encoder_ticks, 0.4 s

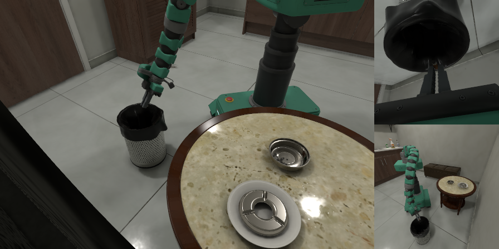R joints -34 37 23 15 118 12 -142, 652 42 351, 52 24 -82, -40 91 1, 8. Torso joints 218. Camera 576 913 976, -10 -74 -67, -99 16 -3
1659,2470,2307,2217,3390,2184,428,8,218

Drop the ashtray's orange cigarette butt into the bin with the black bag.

1657,2470,2307,2217,3391,2184,428,31,218
